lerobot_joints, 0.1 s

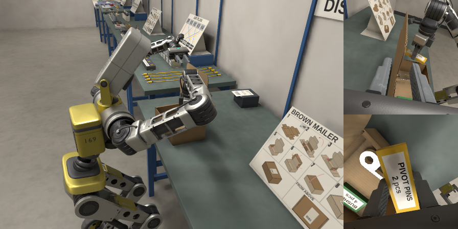R joints 126 33 -102 108 -59 90 -77, 370 -100 131, 0 0 -100, -52 -85 1, 39. L joints 117 50 -98 69 -9 81 113, 485 169 305, -6 -95 -29, -100 6 2, 31. Torso joints 230. Base. Camera -143 -995 724, 38 79 -48, 91 -43 1
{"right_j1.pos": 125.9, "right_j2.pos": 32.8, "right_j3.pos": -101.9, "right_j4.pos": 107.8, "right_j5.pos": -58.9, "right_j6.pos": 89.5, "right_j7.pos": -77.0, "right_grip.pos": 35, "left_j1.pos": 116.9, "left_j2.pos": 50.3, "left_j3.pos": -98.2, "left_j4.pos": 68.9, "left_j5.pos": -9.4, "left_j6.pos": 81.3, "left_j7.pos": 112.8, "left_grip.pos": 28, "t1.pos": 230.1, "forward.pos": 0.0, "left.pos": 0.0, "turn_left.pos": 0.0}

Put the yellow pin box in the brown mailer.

{"right_j1.pos": 122.6, "right_j2.pos": 23.5, "right_j3.pos": -99.4, "right_j4.pos": 101.9, "right_j5.pos": -59.9, "right_j6.pos": 88.6, "right_j7.pos": -84.7, "right_grip.pos": 25, "left_j1.pos": 116.8, "left_j2.pos": 50.4, "left_j3.pos": -98.2, "left_j4.pos": 69.0, "left_j5.pos": -9.4, "left_j6.pos": 81.2, "left_j7.pos": 112.7, "left_grip.pos": 28, "t1.pos": 231.1, "forward.pos": -0.2, "left.pos": 0.0, "turn_left.pos": 0.0}
